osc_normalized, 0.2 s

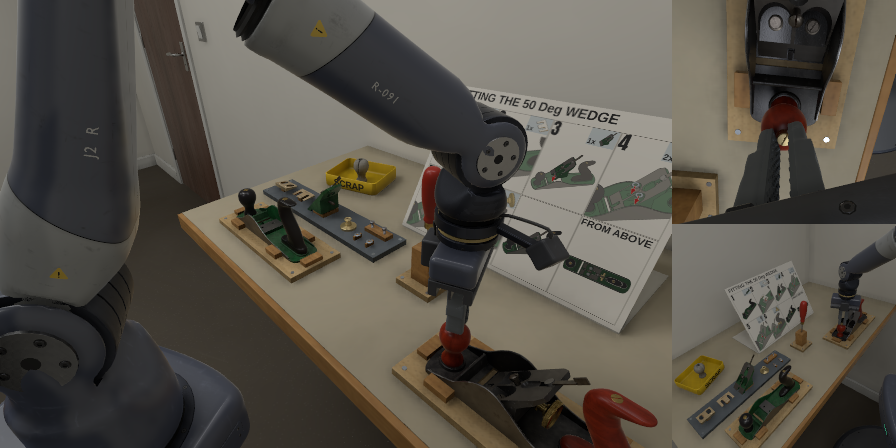R 305 -326 96, 1 0 -100, -99 10 -1, 10. Base. Camera -90 -360 464, 77 37 -51, 40 -92 -7

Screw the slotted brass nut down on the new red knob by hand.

[0.000, 0.000, 0.000, 0.011, 0.009, -0.174, 0.86, 0.000, 0.000, 0.000]
